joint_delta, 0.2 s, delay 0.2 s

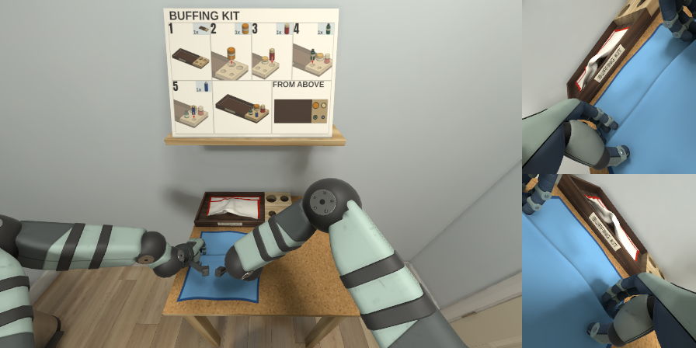R joints 113 -15 52 106 62 22 32, 438 39 13, 1 0 -100, 100 -3 1, 32, tips 12 16 104, 18 62 105, 3 58 105, -11 51 102. L joints 117 47 37 129 37 40 -27, 444 215 14, 1 -1 -100, -100 4 -1, 28, tips 13 -19 105, 18 -57 107, 3 -64 105, -10 -51 102. Torso joints 666. Base. Head 0 38. Camera 140 2 631, 79 0 -62, 0 -100 0

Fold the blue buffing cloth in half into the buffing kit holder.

R498500498498498499498482t501507500i500501500m500492500r500491500 L497498499498500496500478t500492500i500502498m500508500r500508501 B500500500 E499501
